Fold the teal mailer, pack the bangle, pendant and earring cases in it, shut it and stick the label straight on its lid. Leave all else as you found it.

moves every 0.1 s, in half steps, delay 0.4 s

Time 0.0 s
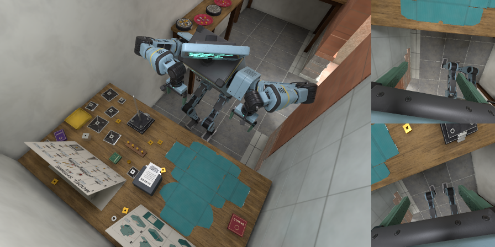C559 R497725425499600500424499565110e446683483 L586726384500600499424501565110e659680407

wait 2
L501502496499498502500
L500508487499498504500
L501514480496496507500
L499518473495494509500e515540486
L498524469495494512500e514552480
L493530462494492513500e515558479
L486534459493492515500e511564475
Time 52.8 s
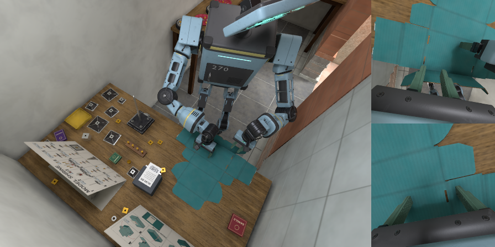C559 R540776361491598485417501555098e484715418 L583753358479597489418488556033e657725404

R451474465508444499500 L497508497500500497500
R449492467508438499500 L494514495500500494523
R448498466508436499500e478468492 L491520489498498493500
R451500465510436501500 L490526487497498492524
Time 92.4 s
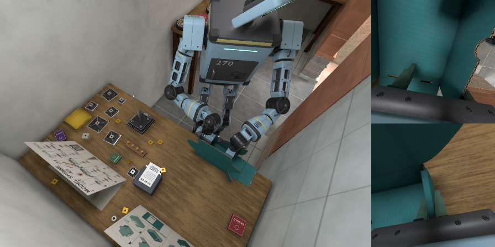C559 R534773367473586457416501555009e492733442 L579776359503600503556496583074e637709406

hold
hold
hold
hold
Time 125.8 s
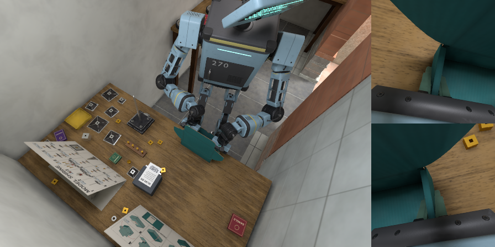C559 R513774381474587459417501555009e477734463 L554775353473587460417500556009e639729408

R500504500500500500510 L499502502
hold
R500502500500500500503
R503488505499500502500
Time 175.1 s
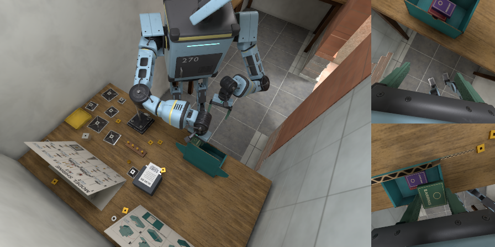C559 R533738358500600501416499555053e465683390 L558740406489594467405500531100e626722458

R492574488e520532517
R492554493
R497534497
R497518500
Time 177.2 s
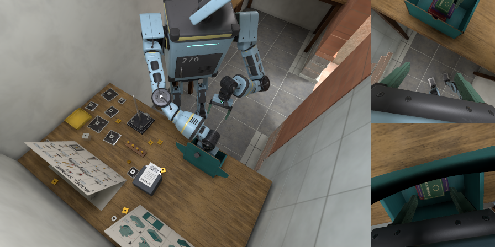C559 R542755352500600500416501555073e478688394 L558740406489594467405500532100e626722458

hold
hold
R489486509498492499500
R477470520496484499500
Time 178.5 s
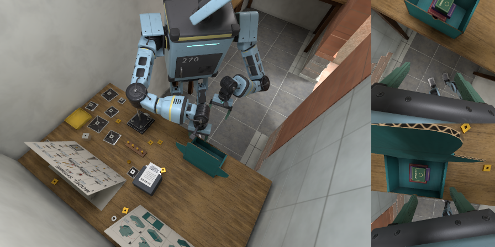C559 R524729366505599487401506511073e443675391 L558740406489594467405500532100e626722458

R455478519483438498500
R459480517486448498500e433482535
R467484514492466501500
R479488509496482502500
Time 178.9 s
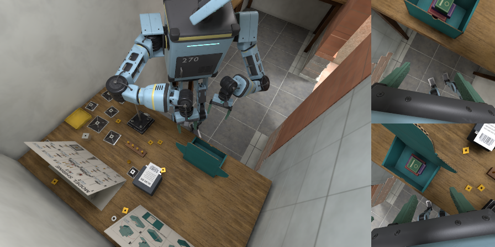C559 R512722372514597478407505463073e425672397 L558740406489594467405500532100e626722458

R492496503
hold
R500500500501500498500
R500500500
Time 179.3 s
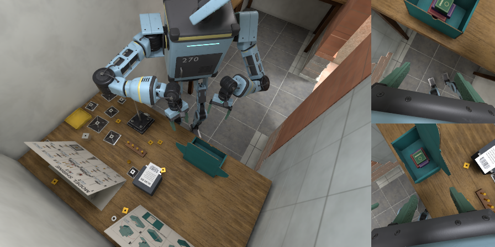C559 R503718376522594474425500434073e414669403 L558740406489594467405500532100e626722458

R500500500500500500500
hold
R501490498e503520505 L500490497498500499500e492500506
R501474498497500500500e508542515 L501474496497500500500e481494516
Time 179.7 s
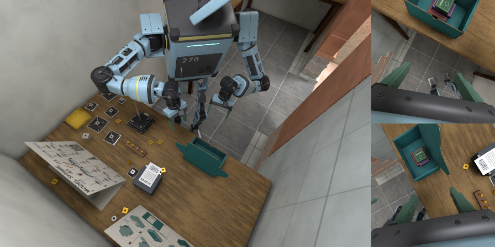C559 R503717376523594475426500433073e414669403 L558740406489594467405500532100e626722458

R498468499e513546522 L500468497497500500500e478488523
Re517552523 L500484503500500500500e478494526
R499506502503500500500e518552516 L499504504503500500500e482508521
R500512500e510534506 Le489510509
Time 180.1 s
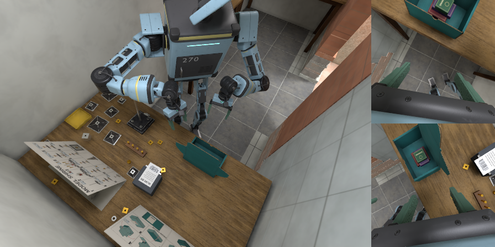C559 R503715376523594474426500433073e415673404 L558738406489594467405501532100e624721459

L500502500
R500496500499500502500 L500498500500500500500
L500498500
hold
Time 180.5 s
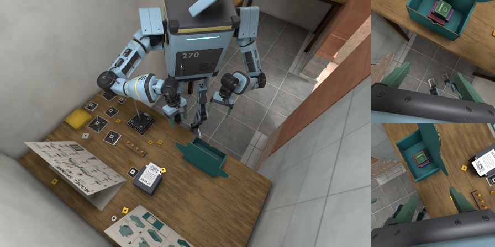C559 R503713376524594475426501433073e417683408 L558736406489594467405500532100e621722463

B502504496
L500500500 B504509491
B506514485
B509519480
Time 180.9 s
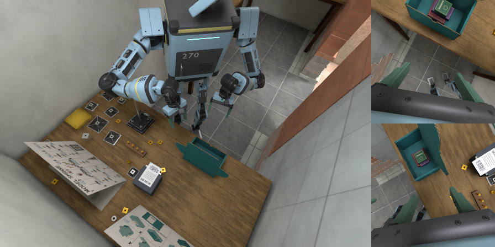C559 R503713376523594475426500433073e418683408 L558736406489594468405500532100e620722463

B511524475
B513528472
B514530469
B515532465
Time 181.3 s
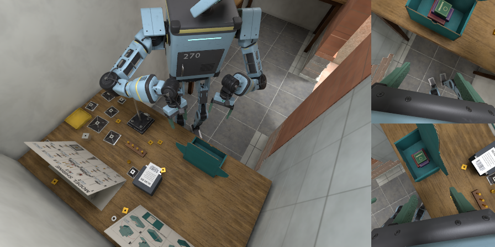C559 R504713375522594474424500435073e420683411 L560736404488594468406500535100e625722457

B516534463
B517535463
B517535464
B516534465
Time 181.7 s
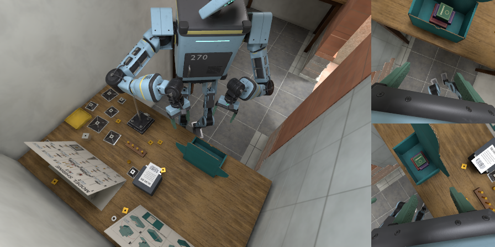C559 R507713374520594472418500442073e427683418 L565736397485594469410500543100e636722444

B515532466
B514529468
B512526472
B510522477
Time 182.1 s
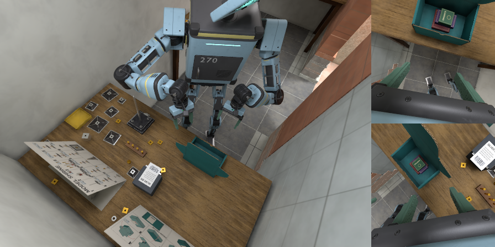C559 R510713372516594470412500452073e436683424 L571736388482594471415500553100e646721427

B508518482
B506513487
B503507492
hold
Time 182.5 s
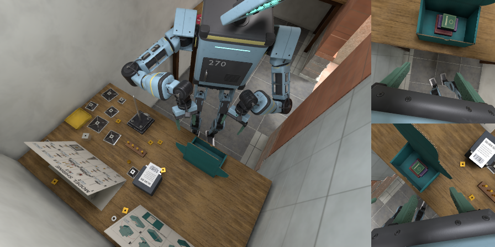C559 R512713370513594469408500460073e443683429 L574736381479594473421500561100e653722413

hold
hold
hold
hold
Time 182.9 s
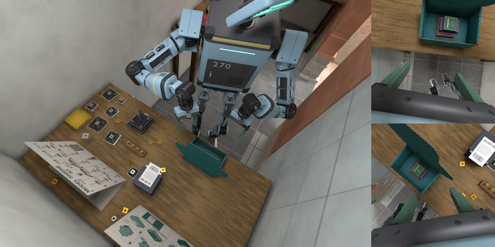C559 R514713369512594468407500464073e445683430 L576736378478594474423500563100e654722409

hold
hold
R494508492502490501500 L500500479500502500500
R486516483503480505500 L499502449500506500500
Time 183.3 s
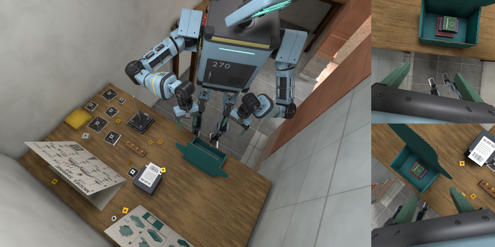C559 R513713370512594468407500464073e445683430 L575736378478594474423500563100e654722409

R478524473506464511500 L499502412498514499500
R473526464508450512500 L497500384498524496495
R467530459510444513500 L494494371498534496500
R466530460508446515500 L492484372498544496490
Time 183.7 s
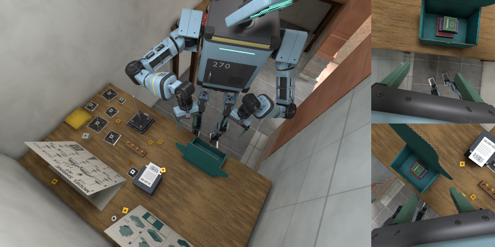C559 R512714369513594469409499459073e445683430 L575736375478594474424500564100e654720407

R474524469506456511500 L490472389497554495500
R484516481505470507500 L487464410495560493490
R492510493502484504500 L482464432495564493500
L478466449495566493496
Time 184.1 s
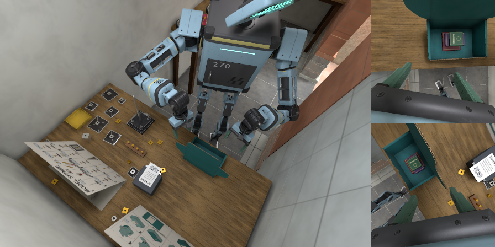C559 R507719362513597479427495432073e446682428 L574736354477595478436502577095e652713399

L469464453495566493500
L463462447495566490500
L466474450495566490500
L474488457495562493500
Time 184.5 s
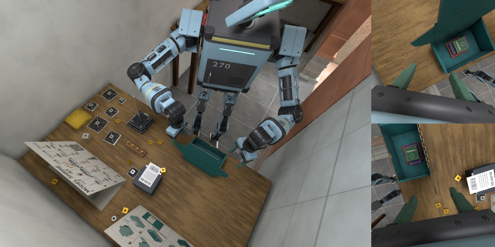C559 R503724357511598485446493416073e449681425 L570728332474596490483506598071e642696384

L487506465495550493500
L498516475497536495500
L503514487497520497500
L502504494
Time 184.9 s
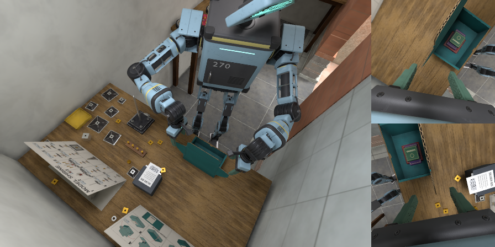C559 R503723357511598485446493416073e448681425 L563722322478598501533507594071e625680378

L501502498
hold
hold
hold
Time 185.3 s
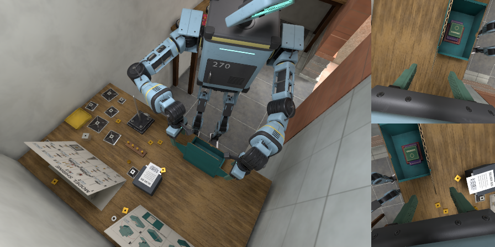C559 R503724357511598485446493416073e448681425 L562724318482598504555507584071e619676378

Re496486499
Re491468498
Re490458497
Re491456495
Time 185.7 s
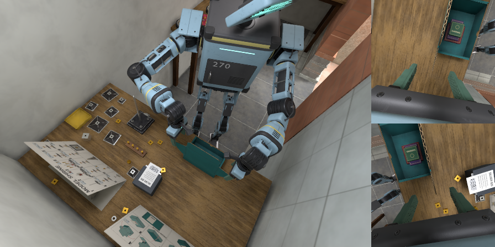C559 R503723357511598485446493416073e448681425 L562724317482598504554507584071e619676378

Re491458495
Re494458495
Re497456495
Re498456496
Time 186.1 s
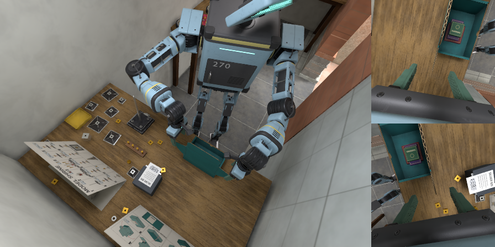C559 R503723357511598485446493416073e447675425 L563724317482598503554507584071e619676378

Re501458496
Re502456494
Re502460494
hold
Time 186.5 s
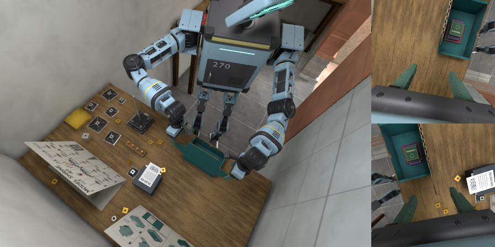C559 R503723357511598485446493416073e446664424 L563724317482598503554507584071e619676378

hold
hold
R500500500
hold
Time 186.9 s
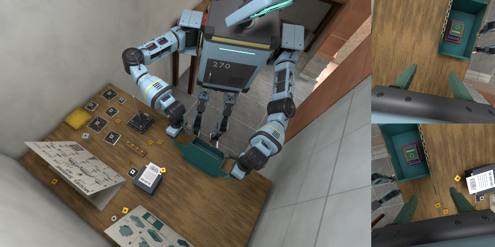C559 R503724357511598485446493416073e446656423 L562724318482598504554507584071e619677378

R501504498 L500504500
R503520497 L497520503
R504538493 L495538503
R505552488 L492552503
R505554485 L489556504
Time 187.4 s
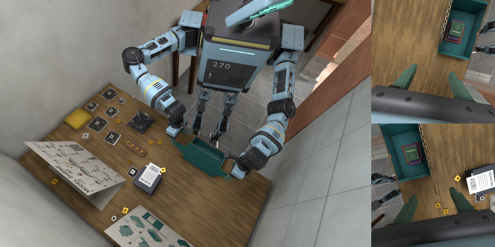C559 R503724357511598485446493416073e446656422 L563724317482598504554507584071e619677378

R503552490e515518486 L490554505
R504540493500500500488 L495540503500498500490
R502520494 L497520503
R502506501500500500484 L500506503500500500482
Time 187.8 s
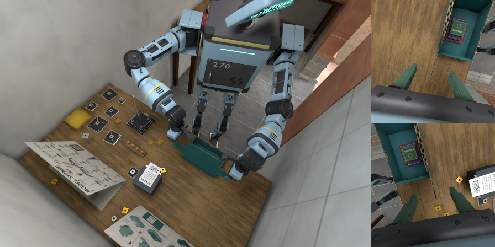C559 R504732355511598485446493416073e449662420 L561733318482598504554507584071e616681379

L502500501
R502500501500500500490 L503500503500500500490
R502502501
R503500503500500500490 L502500501500500500490
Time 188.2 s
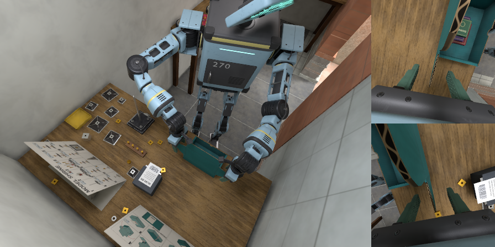C559 R504739353511598485446493416061e450663418 L560740319482598504554507584061e615683380

L500500503
R500500503500500500489 L500500503500500500490
L502500501
R502500501500500500490 L502500501500500500489
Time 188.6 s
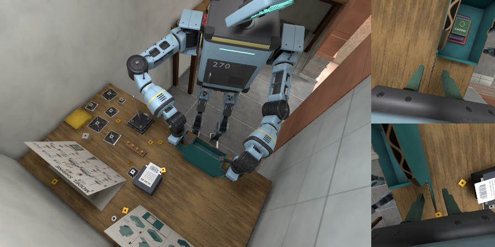C559 R505739354511598485446493416041e450663418 L560740319482598504554507584041e616683380

R503500503 L503500503
R503500503500500500490 L503502503500500500490
hold
R500500503 L499500502
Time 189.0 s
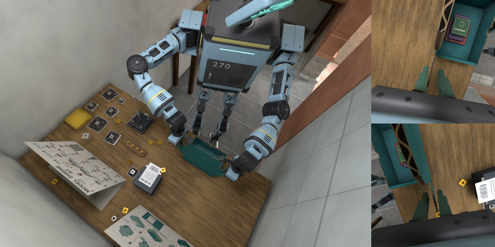C559 R505739354511598485446493416013e450663419 L561740320481598504554507584014e617684380

hold
R502500501500502500500 L502500501500496500500
R505500504498516499500 L503500505499484502500
R508500509496530499500 L505502512499472504500
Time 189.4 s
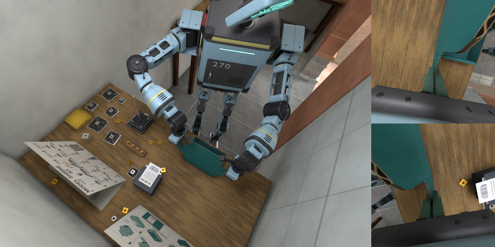C559 R505739355511598485446493416002e450663419 L561740320482598504554507584002e618684380

R512502513496542499500 L507502516499460504500
R514502515494550498500 L507502519500450506500e549532510
R515502513494552498500 L506502521500448506500
R516502512494552498500 L506502521502448507500
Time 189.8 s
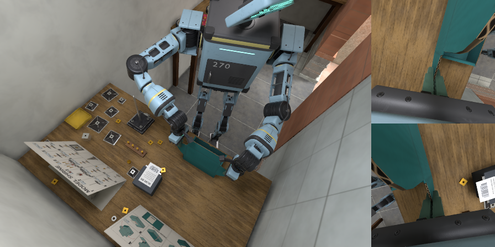C559 R506740355509598483439492421002e449664419 L562740321481598502546507588002e623688381

R516504512494554498500e511506491 L503504521502446507500
R518504510493554496500e513506488 L500504521502446507500
R518502507491554498500 L500504521503448508500
R519504506491554498500 L499506520503448508500
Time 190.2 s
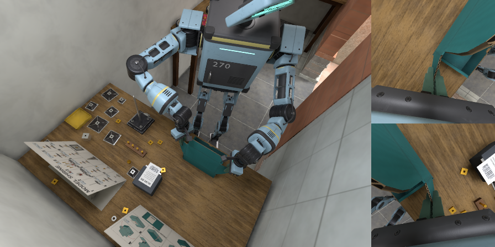C559 R509740358503597476415490449002e450665419 L563740325477597493511510599002e633696384

R519502503493552496500 L497504519505448507500
R517504502493552496500 L496504517506446508500
R515504497490552497500 L493504518505448510500
R515502497490554497500e527514481 L491504516505448510500
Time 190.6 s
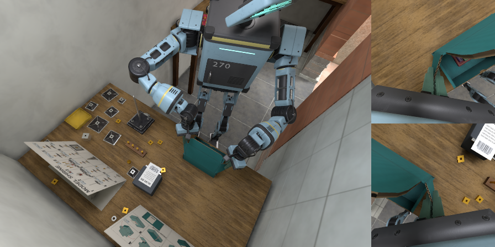C559 R513741361495596471401491488002e453667416 L563741330475595482470510595002e637703388

R515502497490554497500e531512479 L490504515505448510500
R515504495489552498500e530516481 L491504513505448510500
R514506496486548498500e530520484 L491506513502452513500
R511510499480542504500 L495510515497460516500
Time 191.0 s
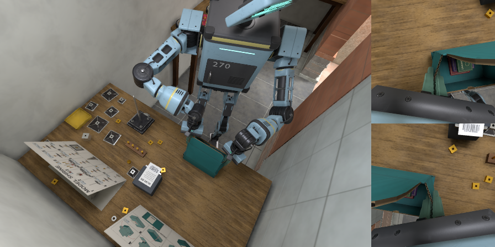C559 R517741361487594470404496527002e458671412 L561742333477594473435506576002e636708392

R511518509471522515500 L507520516482478521500
R509528521461504527500 L516528521468496525500
R508532525460494534500 L521532521459508523500
R505532522464488535500e547530485 L520532517460512519500e576532562
